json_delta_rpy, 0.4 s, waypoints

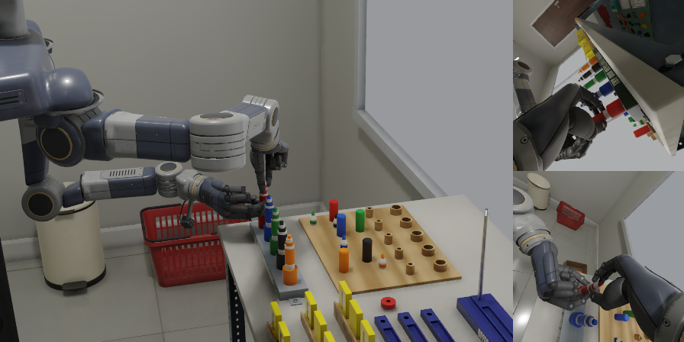R 507 -108 123, -1 0 -100, 56 83 -1, 17, tips 15 31 124, 24 62 125, 7 64 125, -10 42 59, -22 41 52. L 501 -105 70, 93 -35 -5, 35 94 0, 13, tips 14 -31 124, 23 -59 125, 6 -59 126, -10 -42 56, -22 -42 51. Base. Camera -191 -1640 905, 37 83 -41, 91 -42 -4

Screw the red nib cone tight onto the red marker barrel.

{"right": {"position": {"x": 1.3, "y": -0.6, "z": -0.2}, "rotation": {"roll": 0.1, "pitch": -0.2, "yaw": 37.4}, "thumb": {"thumb_x": 0.2, "thumb_y": 0.1, "thumb_z": 0.0}, "index": {"index_x": -0.2, "index_y": -0.1, "index_z": -0.4}, "middle": {"middle_x": 0.0, "middle_y": 0.1, "middle_z": 0.0}, "ring": {"ring_x": -0.1, "ring_y": 0.0, "ring_z": 0.1}, "little": {"little_x": 0.4, "little_y": -0.1, "little_z": -0.7}}, "left": {"position": {"x": -0.1, "y": 0.5, "z": 0.3}, "rotation": {"roll": -0.1, "pitch": -0.1, "yaw": 0.0}, "grip": 0.00, "thumb": {"thumb_x": 0.6, "thumb_y": -16.7, "thumb_z": -5.1}, "index": {"index_x": -2.0, "index_y": 11.9, "index_z": -4.7}, "middle": {"middle_x": -0.5, "middle_y": 8.5, "middle_z": -3.5}, "ring": {"ring_x": -0.1, "ring_y": -0.2, "ring_z": -0.1}, "little": {"little_x": 0.7, "little_y": 0.8, "little_z": 0.8}}, "base": {"forward": 0.1, "left": 0.0, "turn_left": 0.0}}
